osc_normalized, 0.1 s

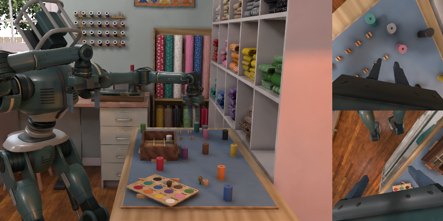R 350 -39 267, 0 0 -100, 0 100 0, 110. L 403 601 121, 1 11 -99, 100 -10 0, 33. Base. Camera 1464 -849 560, -64 74 -22, 75 66 1

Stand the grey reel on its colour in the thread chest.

[0.000, 0.000, 0.000, 0.000, 0.000, 0.000, -1.00, -0.001, 0.131, -0.022, 0.020, 0.003, -0.003, 0.39, 0.000, 0.000, 0.000]
